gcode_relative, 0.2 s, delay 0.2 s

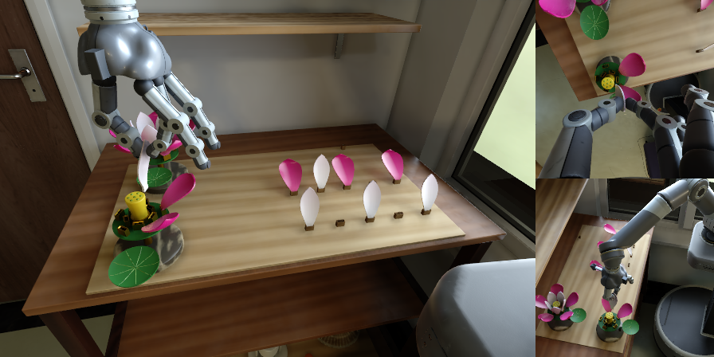R 429 488 260, 0 -1 -100, -22 -97 1, 0, tips 0 -14 175, 30 100 174, 0 9 178, -30 100 174. Camera -1 347 488, 81 -10 -57, -11 -99 2

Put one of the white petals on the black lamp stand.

G91 G1 X0.0 Y0.1 Z-20.4 A0.0 B0.0 C-0.2 S0.1
